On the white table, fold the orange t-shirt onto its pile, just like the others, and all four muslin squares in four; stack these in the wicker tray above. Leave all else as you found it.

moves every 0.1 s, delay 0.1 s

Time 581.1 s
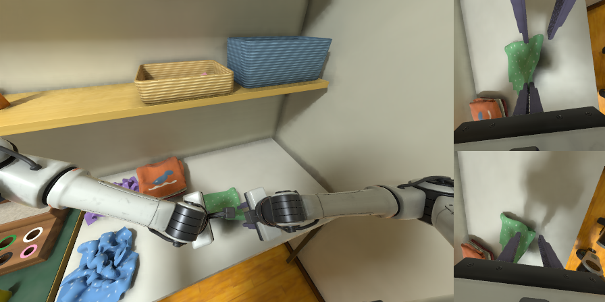C540 R517640315475589539530546416048e608573287 L485637314504588548529545416004e416543282 E488540

R497510504e497501502
R498510506
R497509507
R498508505
R498505504
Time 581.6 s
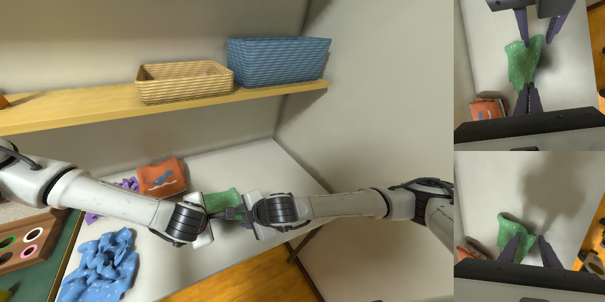C540 R515646318475589539530545416048e606575288 L485637314504588548529545416004e416543282 E488540

hold
R500500501
hold
hold
R500500500500500500488
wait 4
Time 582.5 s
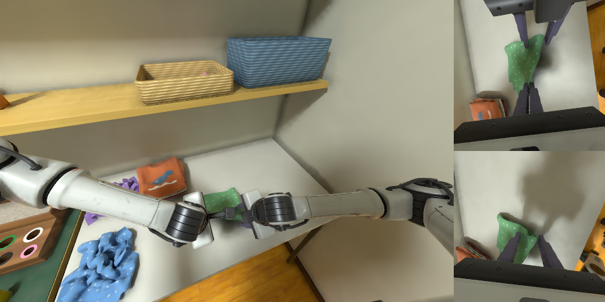C540 R515646318475589539530546416045e606576288 L485637314504588548529545416004e416543282 E488540

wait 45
R500500500500500500490
R500500500500500500490
R500501500500500500490
R500502501500500500490
R500502501500500500490
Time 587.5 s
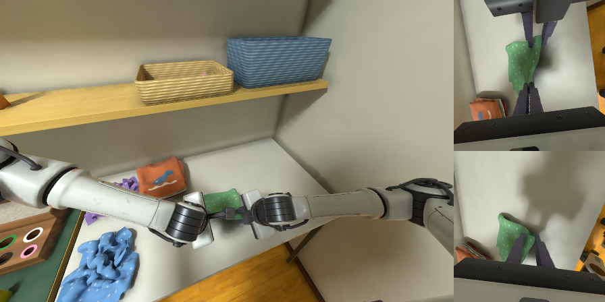C540 R515647318475589539530546416027e606576288 L485637314504588548529545416004e416543282 E488540

R500501500500500500490
R499501500500500500492
R499502501500500500494
hold
R501501500
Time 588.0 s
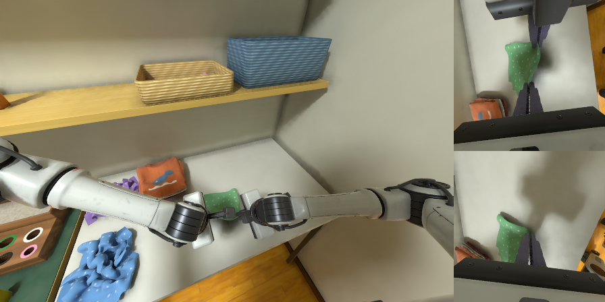C540 R515647319475588539530546416005e606576288 L485637314504588548529545416004e416543282 E488540

hold
hold
R501500500500500500490
R500499501
R500495504499500500500 L499499501
R499488508 L498497501499500500500
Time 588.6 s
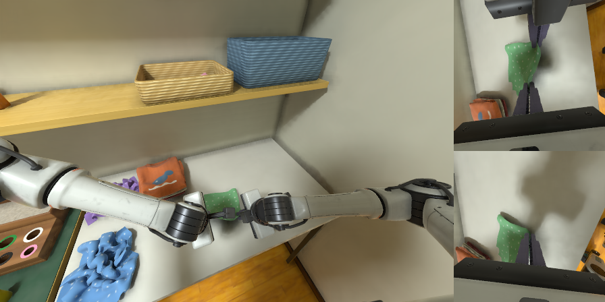C540 R515647319475589539530546416004e606576288 L485637314504588548529545416004e416543282 E488540

R498480512498500499500 L498493502498500499500
R497473514497500499500 L498489504498500499500
R496469513498500499500e495483512 L498486504497500499500
R497468513498500499500e495481512 L498482505
R496465512499500500500 L497476506
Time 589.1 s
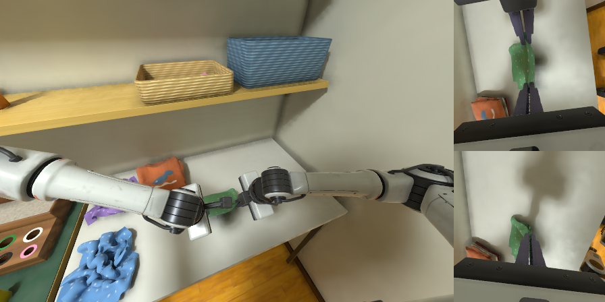C540 R514635325476590536530542414004e604570292 L484633316505589545530542414004e413539281 E488540

R496462511 L496471508
R496459511502500500500 L496463510501500501500e494474493
R495457511502500500500 L496457511e496471492
R496456509 L496453510501499501500e494472490
R497455507502500501500 L496451508502499501500e494473489
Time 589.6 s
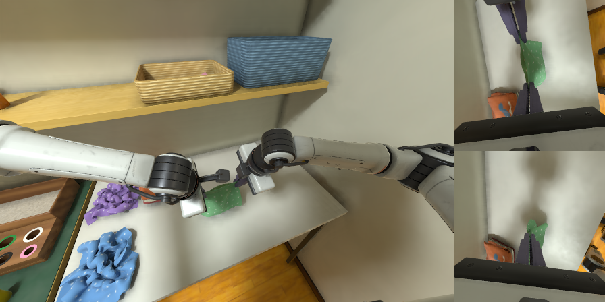C540 R511611332476590537530543415004e602560297 L482612321504589545530542414004e410527278 E488540

R498454505505500502500 L497452506504500502500e497474489
R498454503507500502500 L498453504507500502500e499476489
R497454502507500503500 L498454503508500503500e500475488
R497453502508500503500 L497454503509500504500e500474487
R497453503509501503500 L497453503509500504500e501476487
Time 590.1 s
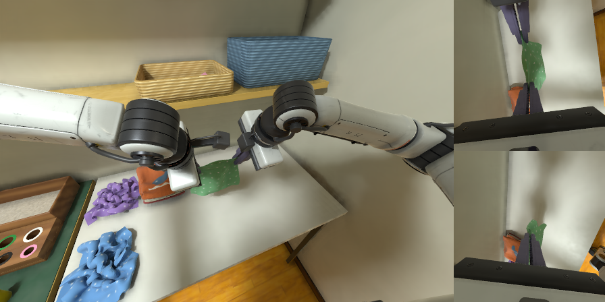C540 R510585334472584546528553420004e601550299 L480585324501584555528552420004e408512271 E488540

R497453503509500504500 L497452502509500503500e501477486
R497452502509500504500 L496452502509500503500
R497452502510500503500 L497452502509500504500
R496452502510500503500 L497452502509499504500
R497452502509500504500 L497452503509499503500
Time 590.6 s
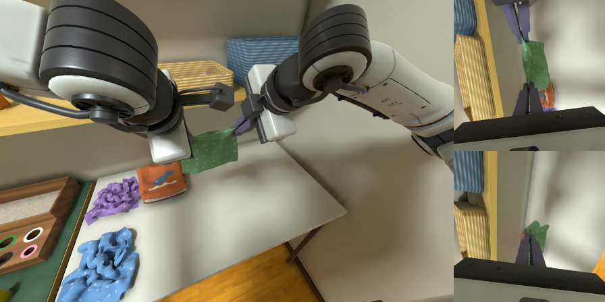C540 R508559335468573560525568431004e600540300 L478558325496573568524567430004e408500263 E488540

R497450503509500504500e496477499 L497450504510500503500e502482483
R497448504509500503500 L497448504510500504500e503482482
R497446504510500503500 L497446504509500504500e503484483
R497445504510500504500 L497445505509500503500e503485485
R497445505509500504500 L496446505510500503500e503486486
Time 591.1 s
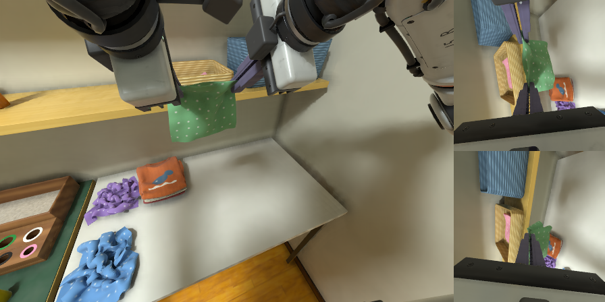C540 R507533337464561571521579442004e596527300 L477532326493561579520579441004e409490254 E488540

R497448506509500503500 L496448506510500503500e504488487
R496452506510500503500 L496452507510500504500
R496458508510500504500 L496457508510500504500
R495465510510500504500 L495465510510499503500
R493471514510500504500 L493471514509499503500
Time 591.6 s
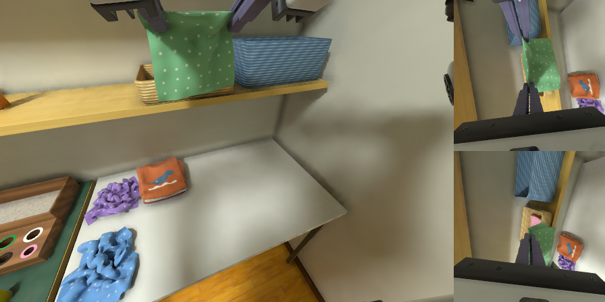C540 R505504341460544581515590458004e592517299 L474503330489544589515590458004e411484248 E488540

R490475523509500504500 L490476523509500503500
R486478532509500503500 L486479532509501503500
R484484538509500503500 L483484539509500503500
R483489540509500504500 L483488541509500503500
R484494540507500503500 L485494539506500502500e499508510
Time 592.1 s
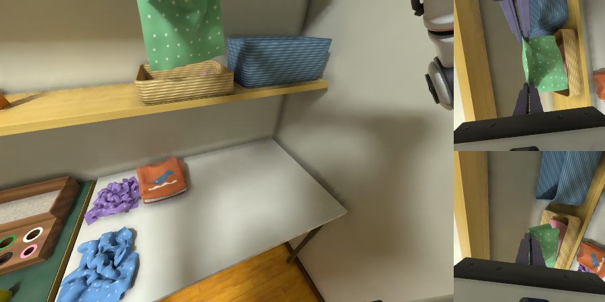C540 R499492354459530586510595472004e587517301 L469492344487530595510595472004e410486250 E488540

R485498538504500502500e487504505 L485498538504500501500e500508510
R485499538 L485500538
R484500538502500501500 L484501538502500501500
R484502538502500501500 L485501538
R485502537502500501500 L486502536502501500500
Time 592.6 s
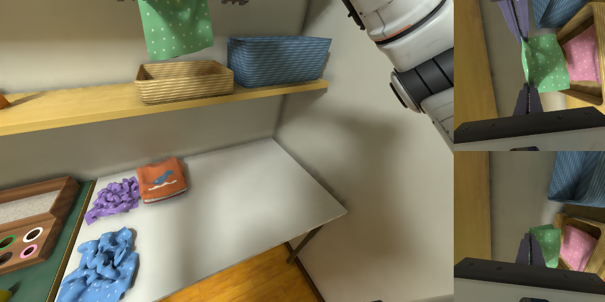C540 R490490378458523588507597479004e578519305 L459490368486523596507597478004e411491257 E488540

R487502533 L487502533
R488503530 L488503530
R489507528501500500500 L489506527
R489511526 L490510525
R490515523500500500500 L491514524500500500500
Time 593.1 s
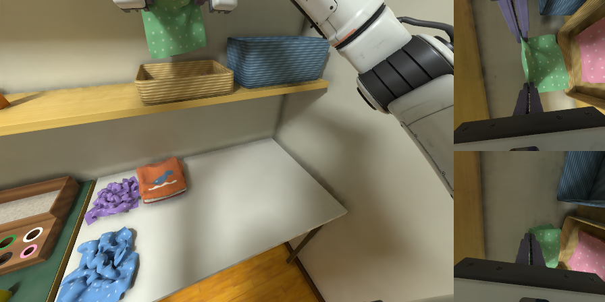C540 R483493396458521588507598480004e567521307 L453493386487522597508598479004e414497264 E488540

R491516520 L492515521
R494512515 L494513515
R497509509500500500500 L496509509500500500500
R499504504
L500500500
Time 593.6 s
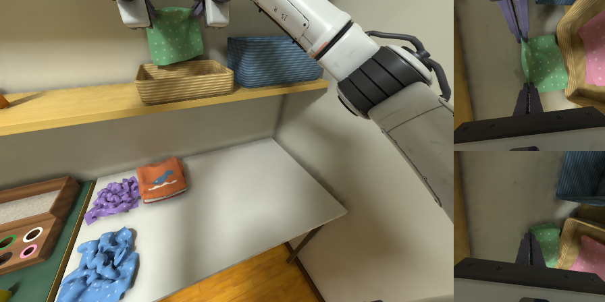C540 R480499404458522588508598479004e561523308 L449499394487522597508597479004e416502269 E488540

hold
hold
R500500500
hold
hold
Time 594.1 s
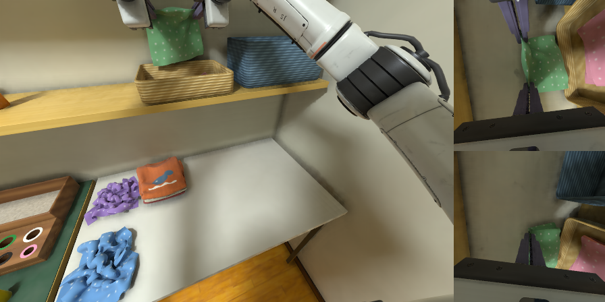C540 R479499404458522588508598479004e560523308 L449499394487522597508597479004e416502269 E488540

hold
hold
hold
hold
hold
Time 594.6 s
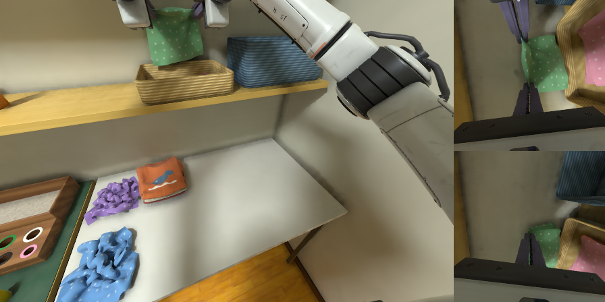C540 R479499404458522588508598479004e560524308 L449499394487522597508597479004e416502270 E488540

hold
R500500499 L500500499
R502500494499500500500 L502500494499500500500
R504500489e509497500 L504500489
R506500485498500499500e512496499 L506501485498500499500
R506502484497500499500 L505502484497500499500
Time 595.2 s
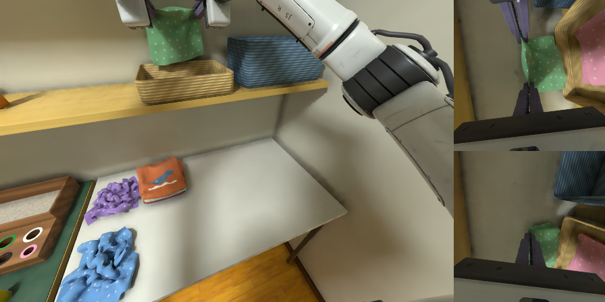C540 R481499401458523588508597478004e563523308 L451499391487523596508597477004e415502268 E488540

R504504488496500499500 L504503489496500499500
R501506494496500498500 L502505495496500499500
R499510501495500498500 L500511501495500498500
R498516505493500498500 L498516505494500497500
R498518506493500498500 L498518505493500497500
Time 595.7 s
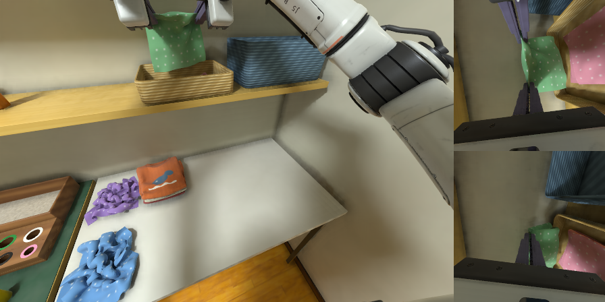C540 R482503398459532586510595470004e565522308 L452503388488532594511595469004e414501267 E488540

R499517503493500497500 L500517503493500498500
R502513495493500497500 L502513495493500498500
R504509487493500497500 L504509488493500498500e501495497
R506508484493500498500 L505507484493500497500
R506508484493500498500 L506509484492499497500
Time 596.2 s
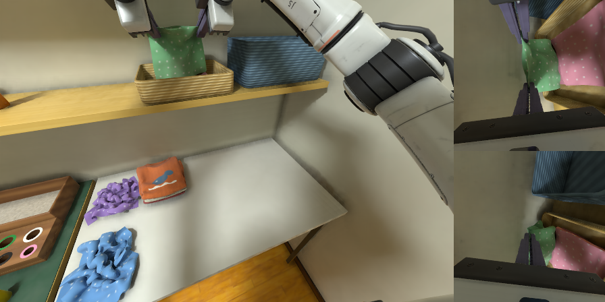C540 R483511395461545580515589457004e562521307 L453511385490544589515589457004e415501268 E488540

R506510486493500497500 L505511485492500497500
R505511487493500497500 L505511487493500498500
R503509490494500498500 L503508490494500498500
R502506493496500499500 L503506493496500499500
R501503497498500499500 L502503497498500499500
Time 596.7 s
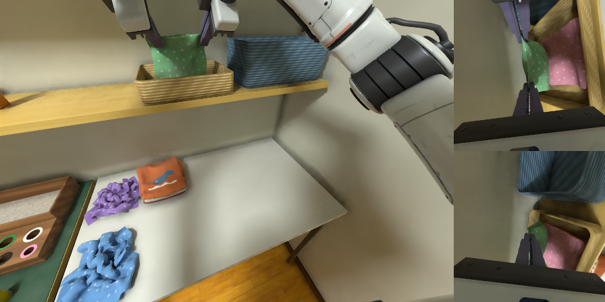C540 R485516389463555575518583448004e564521307 L455515379491555583519583447004e415500267 E488540

L500501499
hold
hold
hold
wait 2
R501504497498500500500 L501503497498500500500
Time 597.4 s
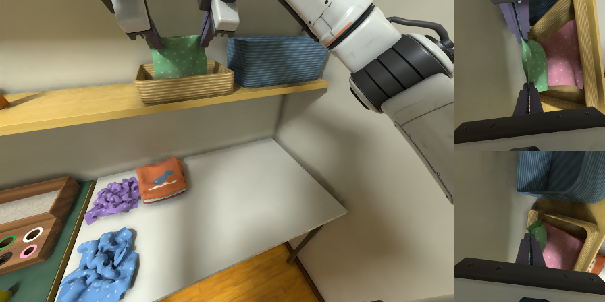C540 R485516388463557574519582446004e564520307 L455516378492557582519582446004e415500267 E488540

R503508493496500499500 L502507494496500499500
R504511491494500498500 L504511491494500498500
R504513489492500497500 L504514489492500497500
R503515489491500497500 L504515488491500497500
R504515489492500497500 L504515489492500497500
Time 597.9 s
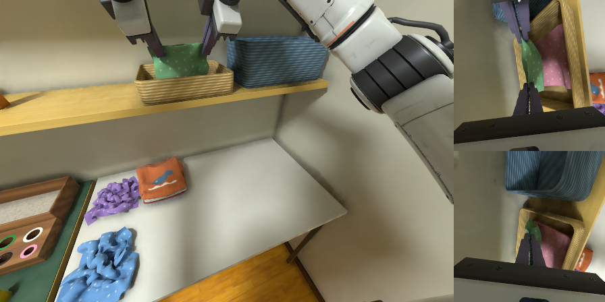C540 R487522383465565568521576438004e564521307 L457522373494565576522575438004e415501267 E488540

R504515489492500497500 L504515490492500497500
R504514490492500497500 L504515490492500497500
R503512492493500497500 L503512492493500498500
R502508495495500498500 L501508495495500498500
R501504498 L501503497
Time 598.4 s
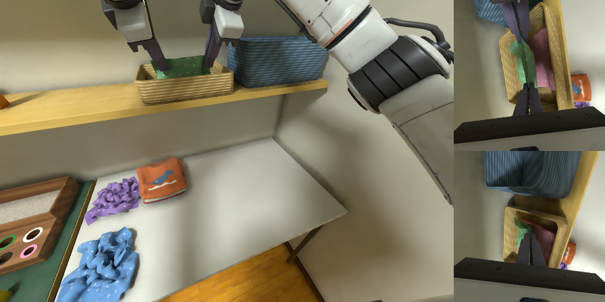C540 R489529378469575558525565428004e563521307 L459529368497575566525565428004e415502268 E488540

hold
hold
hold
R501502499501500500500 L500502500501500501500
R501504498502500500500 L501504499502500501500
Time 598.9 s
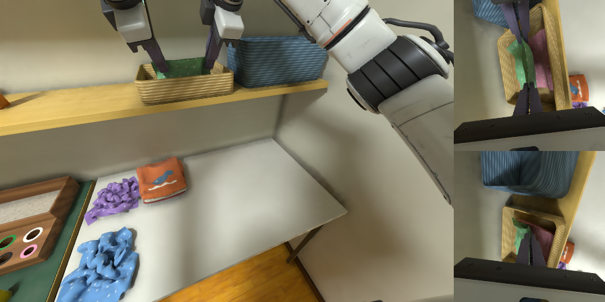C540 R489530378469576557525565428004e563521307 L459530368498575566525564427004e415502269 E488540

R501505498502500501500 L501505498502500501500
R500504498 L501504498502500500500
L500503498
R500501499500500500500
L500500500
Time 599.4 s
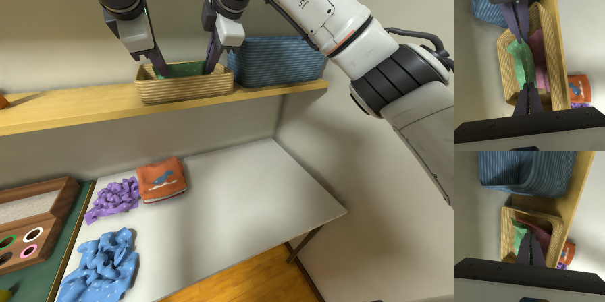C540 R489532377468574559525567430004e566523308 L459531367497573568525567430004e412503268 E488540

hold
hold
R500500500500500500514 L500500500500500500515
R500500500500500500512 L500500500500500500512
R500500500
hold
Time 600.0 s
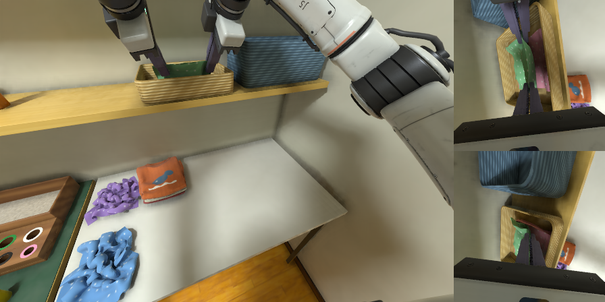C540 R489532377468574559524567430004e566523308 L459531367497573568525567430012e412503268 E488540

hold
hold
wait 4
R501497498501500500500 L501497498
R502494495 L502494495501500501500
R503491492501500501500 L503490492
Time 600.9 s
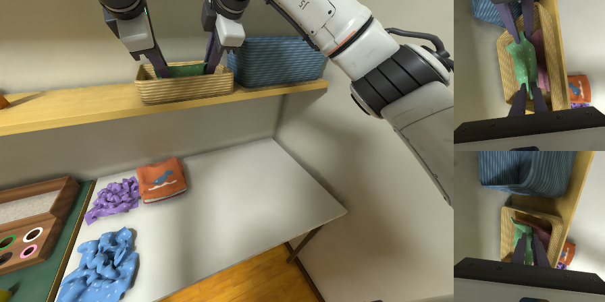C540 R489531377468574560525567430016e566523308 L459531366497573568525566430016e412503267 E488540

R503488490501500501500 L503488490501500500500
R504487490501500500500 L504488490501500500500
R504488490502500500500 L504488490502500501500
R504488490502500501500 L504488490502500501500
R504488489502500501500 L503488489502500501500
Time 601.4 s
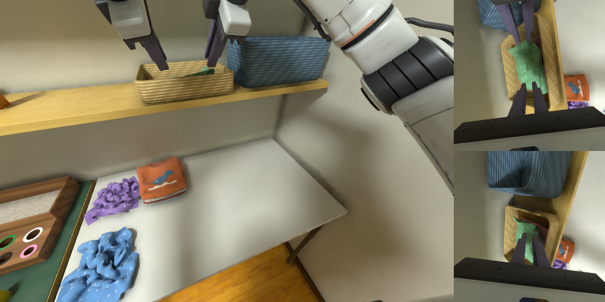C540 R491525372468572562524569432016e569521307 L461525361496571570524569432016e412499265 E488540

R504488489 L503488489
R504489489501500501500 L504489489501500500500
R504489489502500501500 L504489489502500501500
R505490489 L504489489
R505490488501500500500 L505490488501500500500
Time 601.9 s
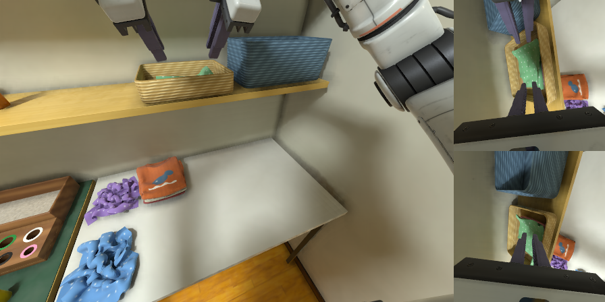C540 R493519365466569564523572435016e573519306 L463518355495569573523572434016e411496261 E488540

R504490488501500500500 L505490488501500500500
R504490488501500501500 L504490488501500501500
R504491488501500501500 L504491488501500501500e500492491
R504494490501500500500 L504493490501500500500
R503496493 L503496493501500500500
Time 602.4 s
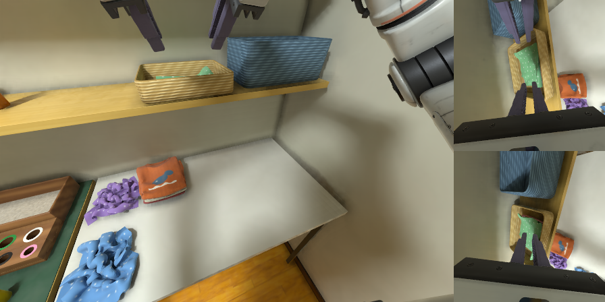C540 R496513359466567566522574436016e575517304 L465513348494567574522573436016e411492258 E488540

R501498497 L501498497
R500499499500500500500
hold
hold
E502501
E519508
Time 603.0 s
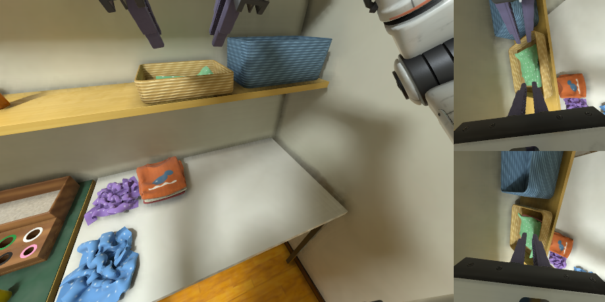C540 R496512357466567566522574437016e576516304 L466512347494566575522574436016e411491256 E488540

E547522
E576535
E589541
E581537
E553524
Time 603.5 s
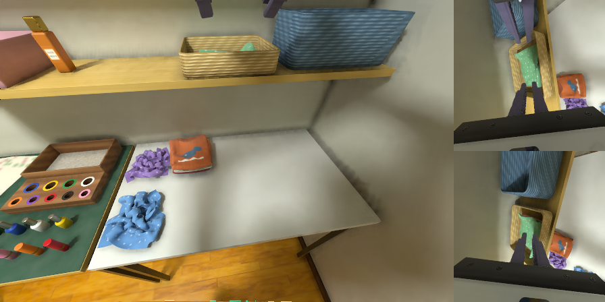C547 R531509354485567573504574433016e594513282 L499509352514566574505574433016e422488280 E503547

hold
hold
hold
hold
hold
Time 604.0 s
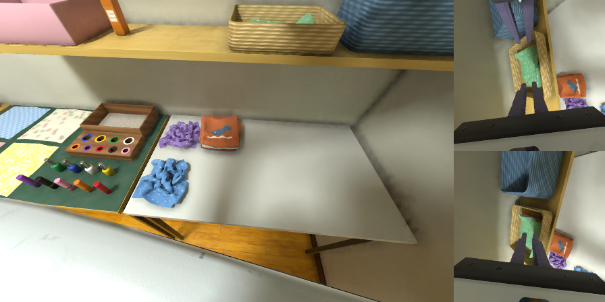C552 R554507347498567575492574434016e602511265 L522507351528566570492574433016e433486295 E514552

hold
R501505488499497498500 L495505489499500500500
R501510474498494496500 L490510477497500500500
R501514461497492495500 L485513467496500501500
R502518455496491493500e521504483 L482517462495500501500
R501520460495490492500e521499479 L481519466494500501500
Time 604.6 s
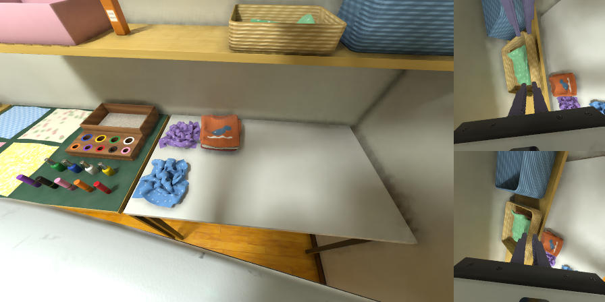C552 R554512334496569572503573431016e608513261 L517512340527569567492571430016e428487294 E514552

R499521468494489492506e516498482 L481520473494500501506
R498521478495487492500 L482521481494500501500
R497520487497485492500 L483520488494500500500
R495520491498484492500 L483520492495500500500
R493520491498484492500 L483520492495500501500
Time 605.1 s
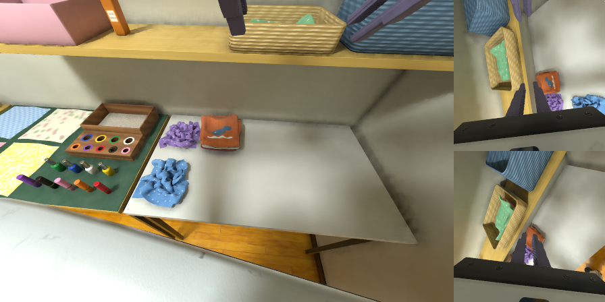C552 R554522321491574567528566430016e616516253 L508522329527575561491565424022e417490293 E514552

R492519492499485493500 L483520493495500501500
R491519493499485493500 L483520494495500501500
R491520494498485492500 L483520495495500501500
R490520495498485492506 L483520495495500500506e483510497
R488521495499484492500 L483520496495500500500
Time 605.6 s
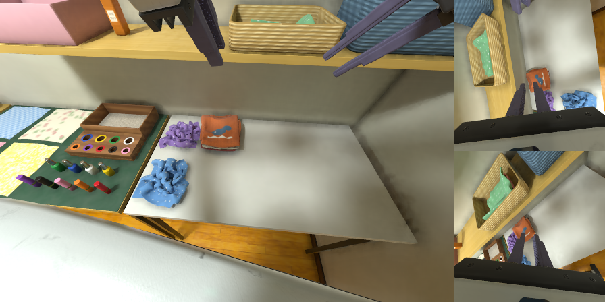C552 R548534317483578560560557443028e619522253 L497534325527581553490557418022e407496293 E514552

R488521495499484492500 L482520496495500501500
R488520496498485492500 L483521496495500501500
R487520497498485493500 L483520497495500501500
R486520497499485493500 L482520497495500500500
R486520496499484492500 L482520497495500500500
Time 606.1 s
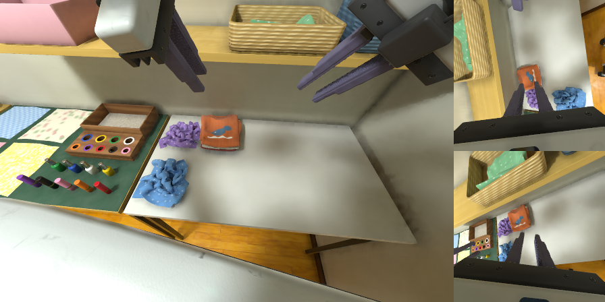C552 R542545315479582553580546461028e618526256 L489544324526585546490550414028e398504292 E514552

R486521496499484492500 L481520496495500501500
R486521496499485492506 L481521496496500501506
R486520495499485493500 L482521496496500500500
R485520495500485493500 L481520496495500500500
R484519496501484495500 L480520496495500501500
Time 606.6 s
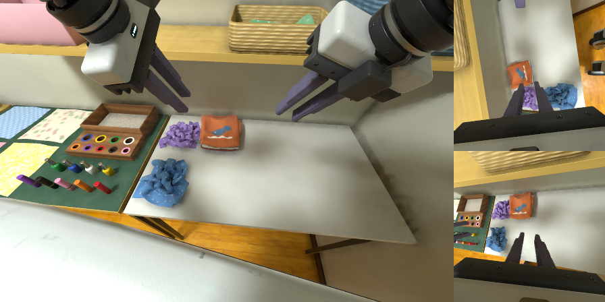C552 R533557312477587544595531489034e614530260 L477557321526589538490542410033e388513288 E514552

R482519496502483498500 L480520496495500501500
R480519496503483499500 L480519495495500501500
R479519496503483499500 L479519495495500501500
R476518497503483498500 L478519496495500501500
R474518497503483498506 L478519496495500501506
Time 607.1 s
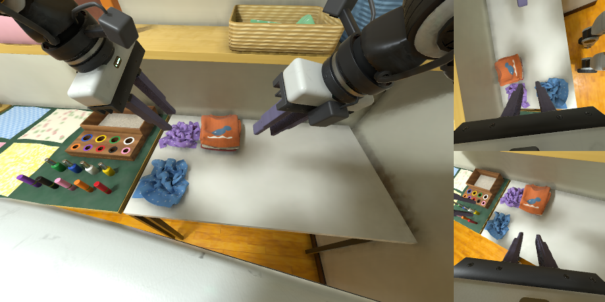C552 R523568310468586538594526522034e612537264 L466568319525592529489533406034e379523282 E514552

R474518497502483499500 L478520495495500501500
R473519497502483499500 L478520495496500501500
R472519497503483499500 L478519496496499501500
R471519496503484499500 L478519496495499501500
R471519497503484499500 L478520496495500500500
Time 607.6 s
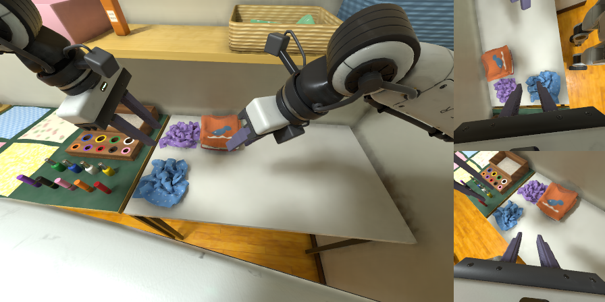C552 R509578309460586531584521550040e605543269 L455577317524595522489525404040e372532272 E514552

R470520497503483499508 L478521496495500500508
R470521496503483499500 L478522496495500501500
R470522495503483498500 L478522496495500501500
R470522496503483499500 L478522496496500501500
R471523496503484499500 L478523495496500501500
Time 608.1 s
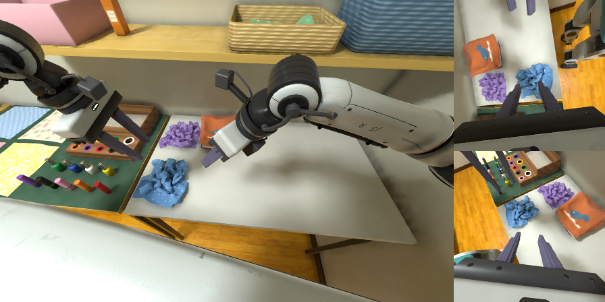C552 R490590307453586520561515578048e594550275 L441591315523597512489515402048e368538262 E514552

R471524495504485499500 L479525495495500501500
R471525495504486500500 L479526496496500501500e498508487
R471527495504488501500e480512504 L479528496497500501500e497509486
R470529494504490501500 L480529496497500501500e497507486
R469531494505490501500 L480530496497500500500e499504489
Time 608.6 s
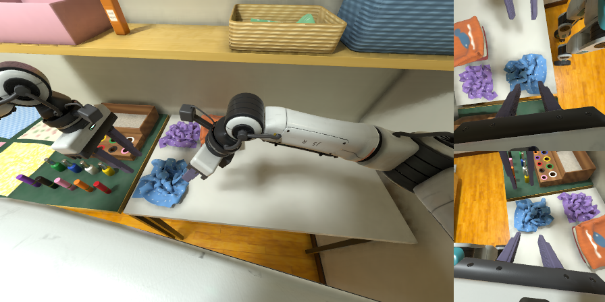C552 R476603304450585514540509591048e582556279 L431603312522597505488508401048e366542253 E514552

R468533494505490502500 L480533495496499500500e499503491
R468533493504490502500 L480533496497500501500e499501493
R469533493504490501500 L481533496497500501500e499500495
R475526495504493501500 L484526497e500501497
R483518496503495501500 L489518498499500501500
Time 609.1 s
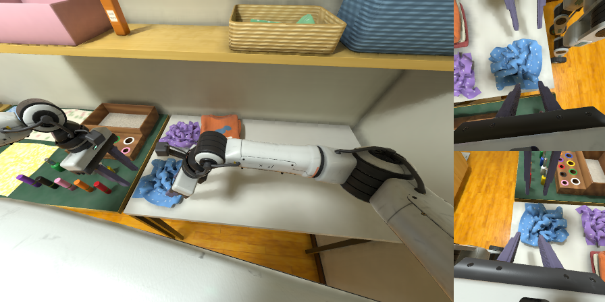C552 R456623301446583510520501598048e568566280 L419623310521598498488500401048e365544249 E514552

R493509498 L495509499499500501500
R498503499
hold
hold
R500505502500499500500 L499506499
R501512503500498500490 L499513498500500500493
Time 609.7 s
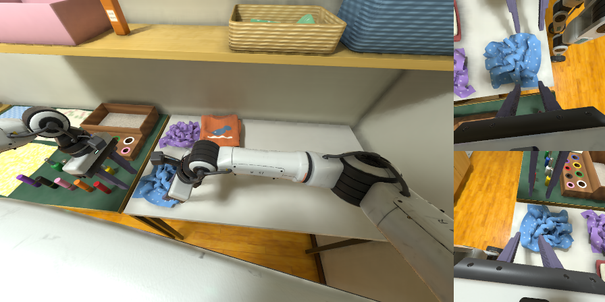C552 R453626300445583510517499599048e564568279 L417626310520598497488499401048e365544249 E514552

R501519504500498500500 L498520496
R501522505500497500500 L497523496
R500519504 L498519497
R500513503500498500500 L499513498
L499506498
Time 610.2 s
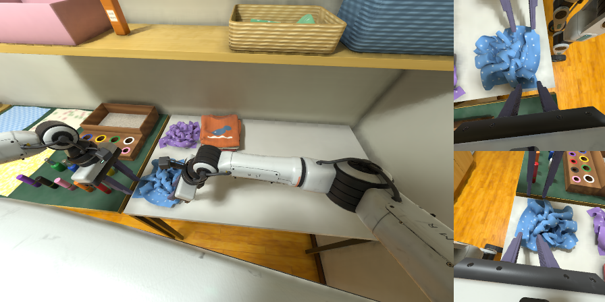C552 R453635302445583507513500599038e563572278 L416636308520598497488499401041e365543251 E514552

hold
R500500501 L500500500
hold
R500500500
hold
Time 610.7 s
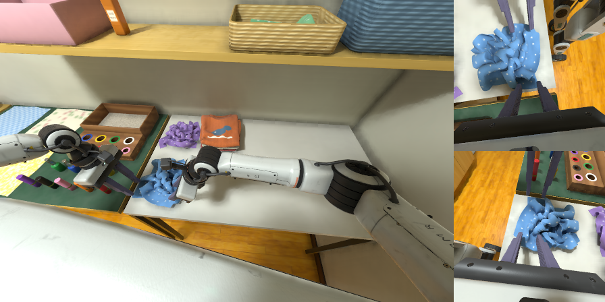C552 R453637303445583507511500599038e563573277 L416638308520598497488500401041e365543251 E514552

hold
hold
R500503500 L500504500
R500506500 L500508499
R500508500 L500511499
